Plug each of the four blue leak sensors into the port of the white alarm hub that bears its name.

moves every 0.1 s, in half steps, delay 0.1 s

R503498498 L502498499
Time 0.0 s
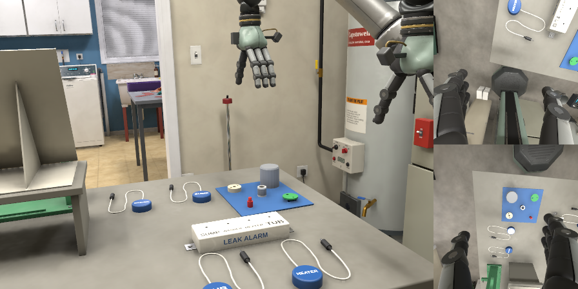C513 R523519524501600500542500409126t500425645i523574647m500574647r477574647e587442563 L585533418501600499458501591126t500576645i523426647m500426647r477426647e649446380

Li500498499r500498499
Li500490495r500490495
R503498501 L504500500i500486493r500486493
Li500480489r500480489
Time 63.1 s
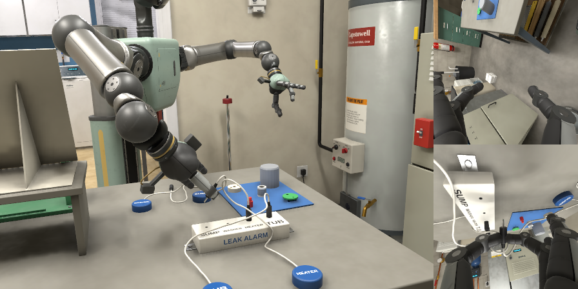C513 R495573445556573538452492587000t500488629i523578645m500501625r477578645e415487487 L564552627516571432461568562080t500550645i523397629m500452646r477397629e515495744

R528510477486494487500t500525479m500472476
R515510487t500524481
R507504496m500471475
R501500502500500500500t500523481m500469471
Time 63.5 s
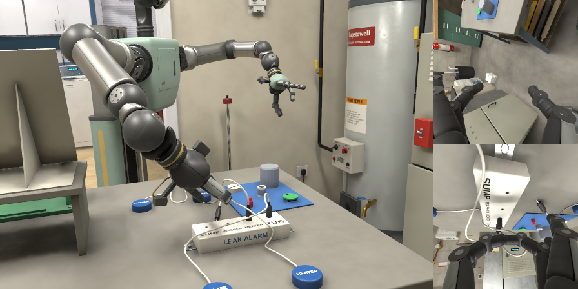C513 R499576441559573535449500586000t500491628i523578645m500502627r477578645e419491487 L564552627516571432461568562080t500550645i523397629m500452646r477397629e515495744

hold
hold
Rt500522481i500498500m500470471r500497501
Rt500519484i500495502m500474476r500493503
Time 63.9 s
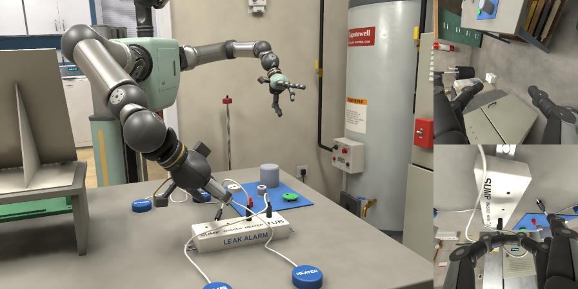C513 R499576441559573535449500586000t500491628i523577646m500502628r477578645e419491487 L564552627516571432461568562080t500550645i523397629m500452646r477397629e515495744

R498494504498500501500t500516486m500477480r500494502
R498482505490496503500t500507492i500507497m500489489r500506497
R501470513480492509500t500493500i500514493m500508500r500519491
R500462528464486518500t500485501i500524486m500521504r500523487
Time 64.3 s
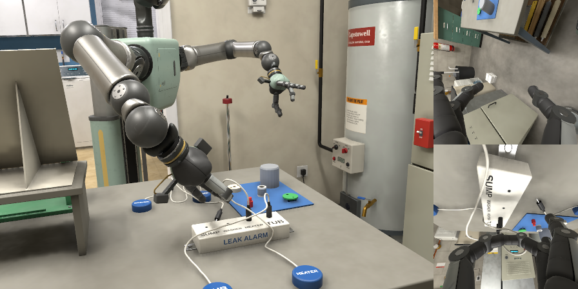C513 R500573442556577532446504584000t500489628i523581644m500503626r477581643e419485488 L564552627516571432461568562080t500550645i523397629m500452646r477397629e515495744

R497460539453480527500t500485501m500521505r500518489
R494466547447476532500t500490501i500512491m500514503r500512491
R494482554447472537500t500496500i500507494m500505501r500508493
R495498556452470541500m500501500
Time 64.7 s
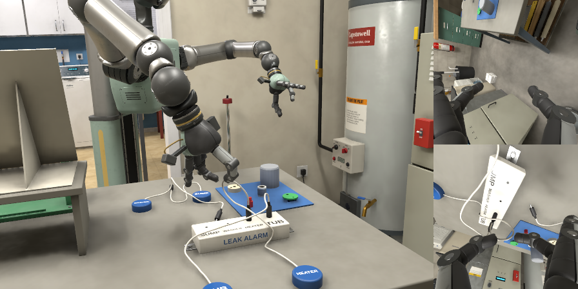C513 R498567451533594507430520568028t500477629i523599633m500522631r477600632e427459498 L564552628516571432461568562080t500550645i523397629m500452646r477397629e515495744

R495510556456470543500t500501500m500499500r500504496e587440556
R496520558457470545500r500504496e585470544
R496530553460470548500m500498500r500504496e589494532
R497544548466472549500t500501501e602522523
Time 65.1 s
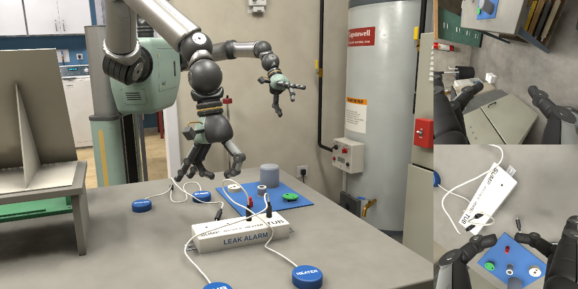C513 R496571461501598479411511544026t500477628i523602630m500521631r477599632e445451508 L564552627516571432461568562080t500550645i523397629m500452646r477397629e515495744

R499558542473474545500e605544514
R497562531479480537500t500501500e591558506
R497558520485486527500t500502500m500499500r500504496e569562500
R496542509491492517500e545550498
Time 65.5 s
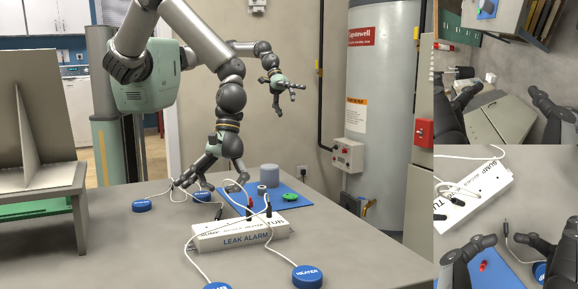C513 R496582467480591463405492530024t500478629i523602630m500520631r477599633e460458510 L564552628516571432461568562080t500550645i523397629m500452646r477397629e515494744

R498524504495496507500t500501500e526532497
Rr500504496
hold
hold
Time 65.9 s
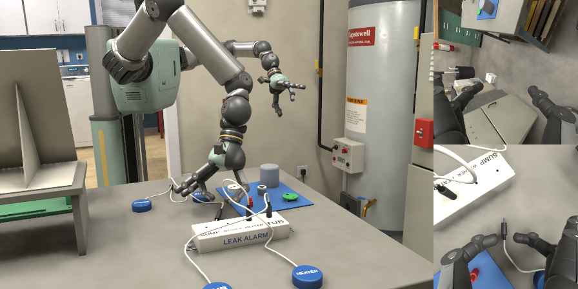C513 R495587468476588459405487527023t500479629i523602630m500519630r477598633e466465509 L564552628516571432461568562080t500550645i523397629m500452646r477397629e515495744

Rr500504496
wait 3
Rr500504496
R497498499
hold
R497498499
Rr500504496
hold
hold
R496502498498502501500
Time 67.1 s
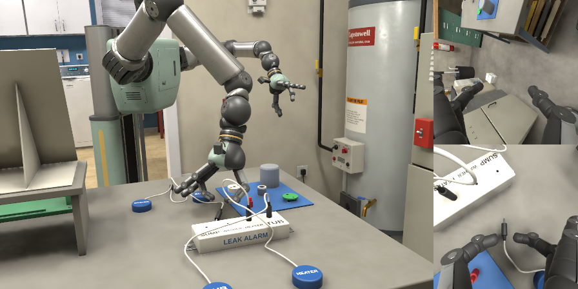C513 R495587467476588459405487528022t500479629i523602630m500519630r477598634e466465509 L564552628516571432461568562080t500550645i523397629m500452646r477397629e515495744

R493506492r500504496e505518493
R493516492498502501500e500528484
R494528494498502501500e504538482
R495530496498502501500e505540484
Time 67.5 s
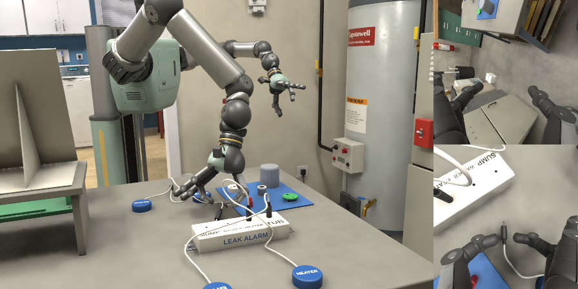C513 R494591466475587458405487529022t500479629i523602630m500519630r477597634e466470506 L564552628516571432461568562080t500550645i523397629m500452646r477397629e515495744

R497524499e504534486
R498516501r500504497e501524490
R498510501e501518493
R498504501e502514495
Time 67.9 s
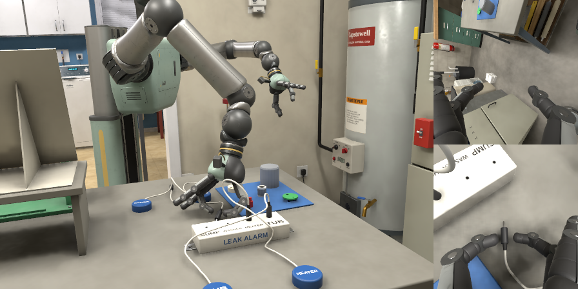C513 R494595465474587458405486530022t500479629i523602630m500519630r477599633e465475504 L564552628516571432461568562080t500550645i523397629m500452646r477397629e515495744

Rr500504496
hold
R498498501r500504497
Rr500503498
Rr500503497
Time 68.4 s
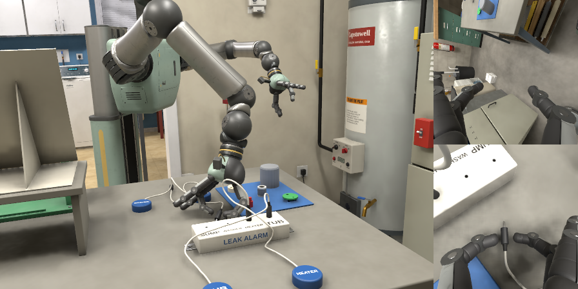C513 R494595465474587458405487530022t500479629i523602630m500519630r477601631e465476503 L564552628516571432461568562080t500550645i523397629m500452646r477397629e515495744

hold
Rt500504500m500496500
Rt500505500m500495500
Rm500495500
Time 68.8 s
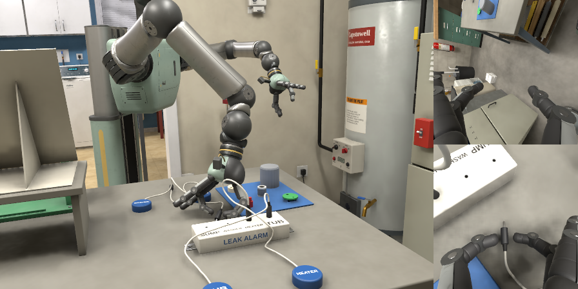C513 R494595465474587458405487530019t500481629i523602630m500518631r477600632e465476503 L564552628516571432461568562080t500550645i523397629m500452646r477397629e515495744

Rt500504500m500495500
Rt500503500m500495500
Rt500503500m500495500
Rt500500499m500498499
